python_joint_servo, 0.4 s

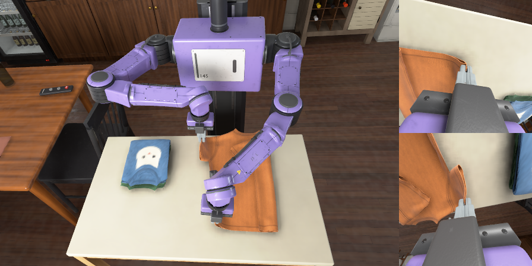R joints 95 33 82 128 -58 -103 123, 333 -55 82, 0 -3 -100, 5 -100 3, 4. L joints 84 3 92 42 -61 -99 71, 640 27 47, 1 -11 -99, 5 -99 11, 3. Torso joints 654. Base. Camera 981 100 894, -63 -16 -76, -14 99 -9
right.servo_j([1.663, 0.584, 1.433, 2.236, -1.005, -1.795, 2.153])
right.gripper.move(0.004)
left.servo_j([1.460, 0.058, 1.607, 0.729, -1.058, -1.728, 1.243])
left.gripper.move(0.003)
torso.move(0.654)
base.move(0.000, 0.000, 0.000)

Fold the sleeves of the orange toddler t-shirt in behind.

right.servo_j([1.750, 0.403, 1.460, 2.125, -0.869, -1.833, 2.232])
right.gripper.move(0.006)
left.servo_j([1.440, 0.206, 1.656, 0.887, -1.035, -1.654, 1.206])
left.gripper.move(0.004)
torso.move(0.652)
